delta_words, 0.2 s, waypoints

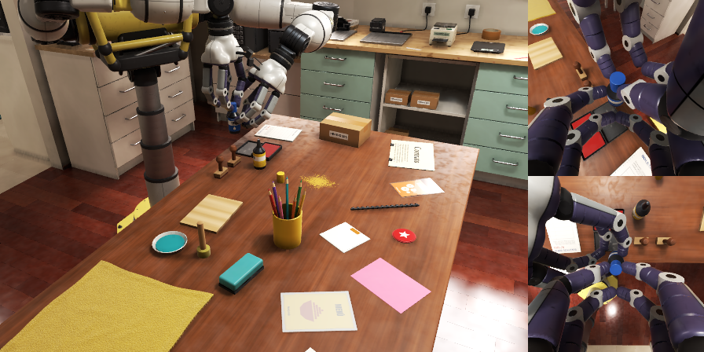R -151 555 1486, 0 100 0, -44 0 -90, 21, tips 30 -23 234, 29 23 234, -29 12 230, -29 -11 231. L -102 622 1485, -59 73 -34, -50 0 87, 35, tips 29 31 234, 29 -29 234, -29 -10 227, -29 10 227. Camera 739, -2 50 87, 100 3 0

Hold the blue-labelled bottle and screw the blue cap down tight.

R right 0 tipaway 0 open 4t500497500i500503500m500504500r500496500 L right 0 tipaway 0 close 14t501473489i501537484m500516493r500484492
